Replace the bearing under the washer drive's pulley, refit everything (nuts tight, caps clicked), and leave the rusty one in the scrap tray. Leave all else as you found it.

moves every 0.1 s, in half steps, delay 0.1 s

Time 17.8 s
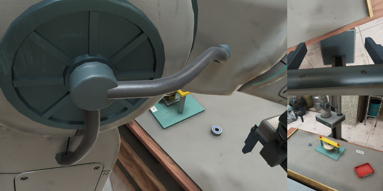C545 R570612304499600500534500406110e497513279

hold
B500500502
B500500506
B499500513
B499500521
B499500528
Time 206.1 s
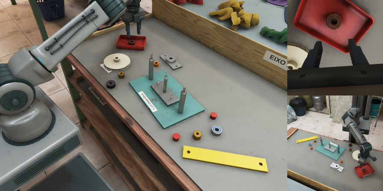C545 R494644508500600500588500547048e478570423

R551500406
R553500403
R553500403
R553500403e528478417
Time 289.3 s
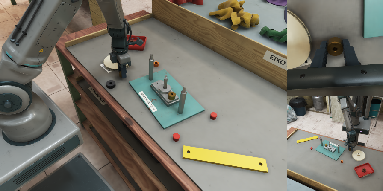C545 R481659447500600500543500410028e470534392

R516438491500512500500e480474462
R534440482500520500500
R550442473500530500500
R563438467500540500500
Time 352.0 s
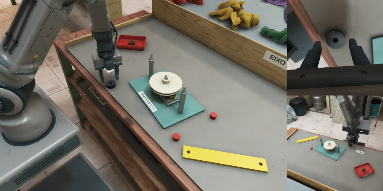C545 R469655431500600500595500532052e470529375

R501530502e519518515
R500524500
R500518500
R500512500
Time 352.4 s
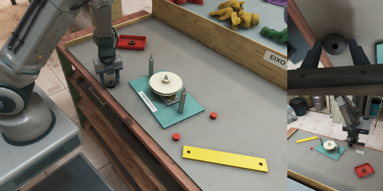C545 R469661432500600500595500532052e473533378

R500506500
hold
hold
R500500500500500500460
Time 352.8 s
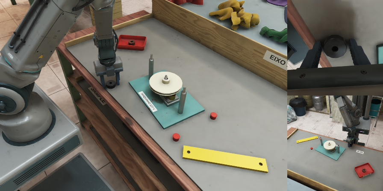C545 R469663432500600500595500532052e474534379

R500500500500500500460
R500500500500500500460
R500500500500500500490
R500500500500500500490
R500500500500500500490
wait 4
R500478500
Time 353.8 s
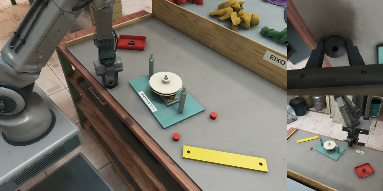C545 R469663432500600500595500532039e474534379

R502456499
R511446495500494500500
R523446493500486500500
R547446488500476500500
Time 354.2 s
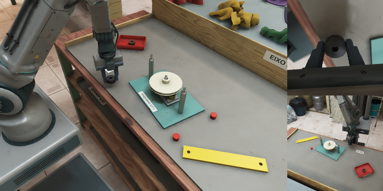C545 R472653431500600500593500537039e470529372

R563448481500464500500
R581446476500454500500e516512427
R588442474500450500500e518518428
R592438473499448498500e518520432
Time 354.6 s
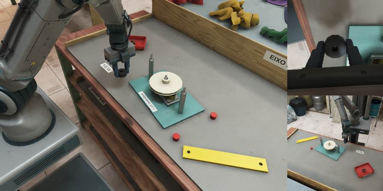C545 R485642427500600500580500560039e471530361

R593438475499448498500
R593438475499448498500
R592438473500446500500
R590438473500446500500
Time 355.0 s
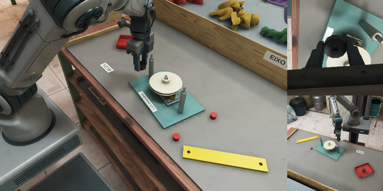C545 R507627421500600500547500588039e476536345

R588442474499450498500
R575450480499456498500
R560464484499466498500
R541488490499476498500e519524494
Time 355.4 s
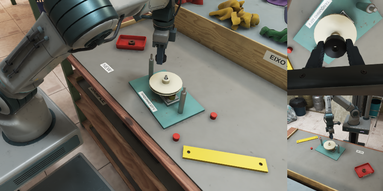C545 R524616416500600500517500599039e480541342

R525508493500484500500
R512512497
hold
hold
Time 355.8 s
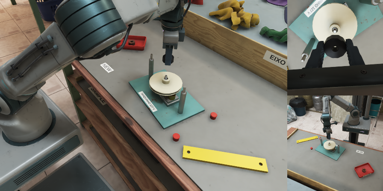C545 R527618415500600500509500600039e483545341

hold
hold
R500520500
R500540500
R500554500
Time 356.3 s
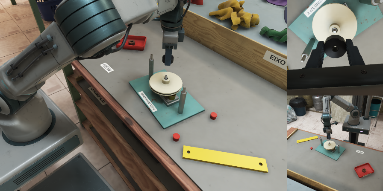C545 R527620415500600500510500600039e484546341

R500558500
R498554501
R500542500
R500530500
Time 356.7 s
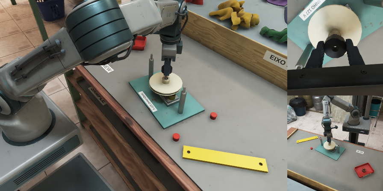C545 R527631415500600500510500600039e486549341

R500520500
R500516500e508512498
R500514500500508500500
R500510500500544500500
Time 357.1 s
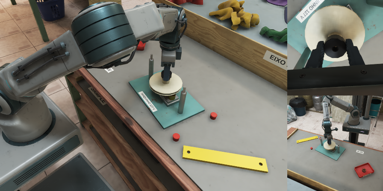C545 R527636415500600500510500600039e488551341

R500504500500584500500
R500502500500606500500e482468522
R500502500500610500500
R500502500500610500500
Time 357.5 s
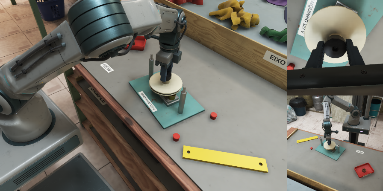C545 R527637415500600500558500582039e486547345

R500502500500608500500e481470527
R500502500500608500500
R500502500500610500500
R500500500500610500500e480474531
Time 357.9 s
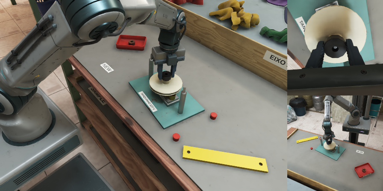C545 R527637415500600500599500515039e481540351

R500500500500608500500
R500500500500608500500
R500500500500608500500
R500500500501608502500e483484528
